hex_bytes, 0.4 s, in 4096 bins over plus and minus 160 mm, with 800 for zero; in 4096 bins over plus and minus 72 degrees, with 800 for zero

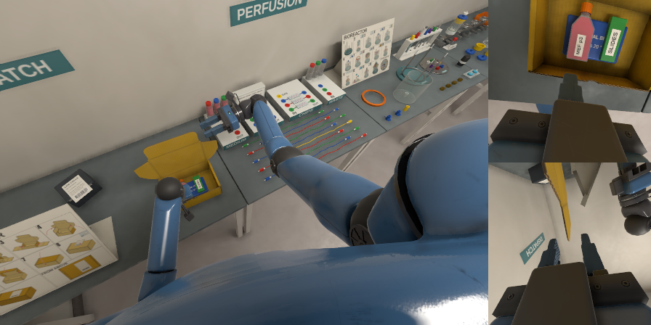R -147 608 511, -89 17 -42, 43 -1 -90, 37. L -245 783 296, -10 97 22, 90 0 43, 0. Base. Camera 1668, 0 86 51, 100 0 0

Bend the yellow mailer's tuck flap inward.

80D7EF9347F98068029A87DC8048A2800800800FF3800800800
